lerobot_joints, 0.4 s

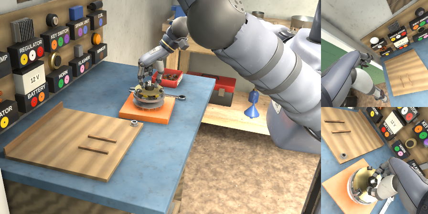R joints 98 55 -93 119 69 -65 49, 519 -165 102, 0 0 -100, 94 35 0, 17, tips 15 24 125, 15 68 126, 6 45 63, -10 43 56, -22 41 51. L joints 125 20 -75 65 -100 104 -132, 580 119 443, 0 0 -100, -100 -9 0, 96, tips 15 12 123, 21 -106 124, 4 -106 125, -13 -107 122, -28 -104 102. Torso joints 603. Base. Camera 331 877 570, 12 -88 -46, -98 -17 6
{"right_j1.pos": 97.8, "right_j2.pos": 55.4, "right_j3.pos": -92.9, "right_j4.pos": 119.4, "right_j5.pos": 68.5, "right_j6.pos": -64.8, "right_j7.pos": 49.3, "right_grip.pos": 18, "right_thumb_x.pos": 15.4, "right_thumb_y.pos": 24.3, "right_thumb_z.pos": 124.6, "right_index_x.pos": 15.0, "right_index_y.pos": 68.3, "right_index_z.pos": 125.5, "right_middle_x.pos": 6.4, "right_middle_y.pos": 44.8, "right_middle_z.pos": 63.0, "right_ring_x.pos": -9.8, "right_ring_y.pos": 42.9, "right_ring_z.pos": 55.9, "right_little_x.pos": -21.9, "right_little_y.pos": 41.2, "right_little_z.pos": 51.0, "left_j1.pos": 125.1, "left_j2.pos": 20.4, "left_j3.pos": -75.4, "left_j4.pos": 65.4, "left_j5.pos": -99.6, "left_j6.pos": 104.1, "left_j7.pos": -132.3, "left_grip.pos": 100, "left_thumb_x.pos": 15.1, "left_thumb_y.pos": 12.0, "left_thumb_z.pos": 123.1, "left_index_x.pos": 21.1, "left_index_y.pos": -105.7, "left_index_z.pos": 124.2, "left_middle_x.pos": 4.0, "left_middle_y.pos": -106.2, "left_middle_z.pos": 125.3, "left_ring_x.pos": -12.6, "left_ring_y.pos": -106.9, "left_ring_z.pos": 121.5, "left_little_x.pos": -28.1, "left_little_y.pos": -104.4, "left_little_z.pos": 102.2, "t1.pos": 603.4, "forward.pos": 0.0, "left.pos": 0.0, "turn_left.pos": 0.0}

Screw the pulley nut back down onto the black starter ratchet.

{"right_j1.pos": 100.7, "right_j2.pos": 47.7, "right_j3.pos": -92.3, "right_j4.pos": 116.3, "right_j5.pos": 70.2, "right_j6.pos": -68.5, "right_j7.pos": 54.3, "right_grip.pos": 24, "right_thumb_x.pos": 15.2, "right_thumb_y.pos": 20.4, "right_thumb_z.pos": 124.5, "right_index_x.pos": 15.0, "right_index_y.pos": 73.3, "right_index_z.pos": 125.5, "right_middle_x.pos": 6.4, "right_middle_y.pos": 44.8, "right_middle_z.pos": 69.0, "right_ring_x.pos": -9.8, "right_ring_y.pos": 40.5, "right_ring_z.pos": 62.3, "right_little_x.pos": -21.0, "right_little_y.pos": 39.9, "right_little_z.pos": 56.2, "left_j1.pos": 125.0, "left_j2.pos": 20.5, "left_j3.pos": -75.4, "left_j4.pos": 65.3, "left_j5.pos": -99.6, "left_j6.pos": 104.1, "left_j7.pos": -132.5, "left_grip.pos": 100, "left_thumb_x.pos": 15.0, "left_thumb_y.pos": 12.0, "left_thumb_z.pos": 123.1, "left_index_x.pos": 21.1, "left_index_y.pos": -105.6, "left_index_z.pos": 124.2, "left_middle_x.pos": 4.0, "left_middle_y.pos": -106.2, "left_middle_z.pos": 125.3, "left_ring_x.pos": -12.6, "left_ring_y.pos": -106.9, "left_ring_z.pos": 121.5, "left_little_x.pos": -28.2, "left_little_y.pos": -104.4, "left_little_z.pos": 102.2, "t1.pos": 603.4, "forward.pos": 0.0, "left.pos": 0.0, "turn_left.pos": 0.0}
